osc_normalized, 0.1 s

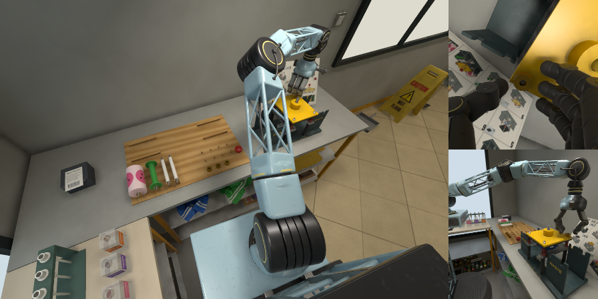R 734 -516 242, -1 -1 -100, -55 84 0, 41, tips 0 -33 176, 30 31 178, 0 31 178, -30 31 178. Base. Head -19 53. Camera 10 179 888, 57 -20 -80, -33 -94 0

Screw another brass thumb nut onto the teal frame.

[-0.001, 0.001, 0.005, 0.000, 0.000, 0.000, 0.45, 0.000, 0.000, 0.000, 0.000, 0.000, 0.000, 0.000, 0.000, 0.000, 0.000, 0.000, 0.000, 0.000, 0.000, 0.000, 0.000, 0.000]
